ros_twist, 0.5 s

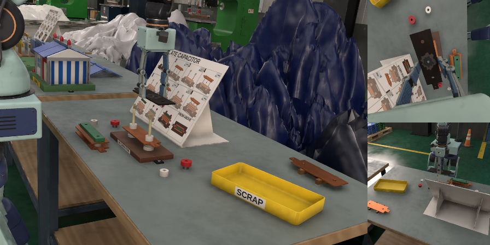R 467 123 192, 1 0 -100, -100 -2 -1, 55. Base. Camera -79 -934 457, 51 81 -29, 86 -51 9

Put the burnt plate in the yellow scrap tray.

twist: {linear: {x: 0.072, y: -0.206, z: -0.059}, angular: {x: 0.00, y: -0.01, z: 0.12}}
gripper: {position: 0.046}
cmd_vel: {linear: {x: 0.000, y: 0.000}, angular: {z: 0.000}}
